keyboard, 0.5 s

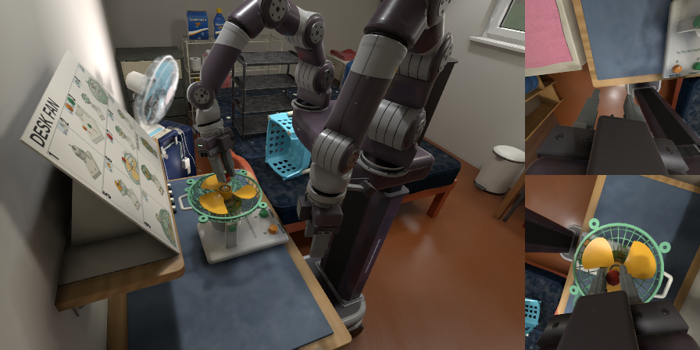R -73 482 662, 29 93 -22, -63 1 -78, 26. L 137 470 422, 1 100 1, -7 0 100, 45. Base. Camera 754, 3 58 81, 100 -6 0

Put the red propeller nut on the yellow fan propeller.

R> f5 s4 x10
